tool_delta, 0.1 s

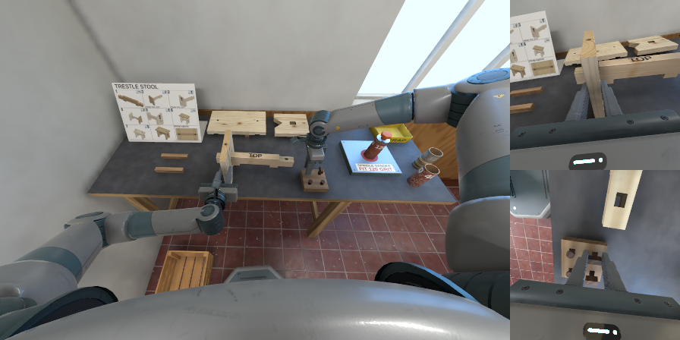R 244 636 465, 7 100 -1, 3 1 100, 29. L -123 578 418, 3 34 94, 100 0 -3, 26. Base. Head -4 54. Camera 703, 0 81 59, 100 0 0

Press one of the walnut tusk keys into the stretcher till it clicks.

R499500495500500500490 L500500500500500499490 B500500500
